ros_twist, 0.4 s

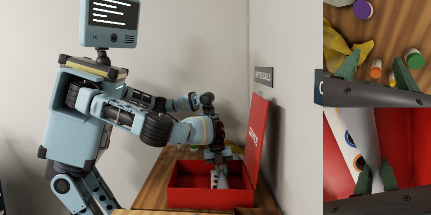R 583 -193 816, 16 -2 -99, 97 -17 17, 18. L 616 238 887, 8 -1 -100, -98 19 -8, 60. Base. Camera 364 -1199 1285, -2 99 -16, 100 1 -6

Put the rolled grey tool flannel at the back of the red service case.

right_twist: {linear: {x: 0.052, y: -0.008, z: -0.019}, angular: {x: -0.02, y: -0.04, z: 0.00}}
right_gripper: {position: 0.014}
left_twist: {linear: {x: 0.000, y: 0.000, z: 0.000}, angular: {x: 0.00, y: 0.00, z: 0.00}}
left_gripper: {position: 0.060}
cmd_vel: {linear: {x: 0.000, y: 0.000}, angular: {z: 0.000}}
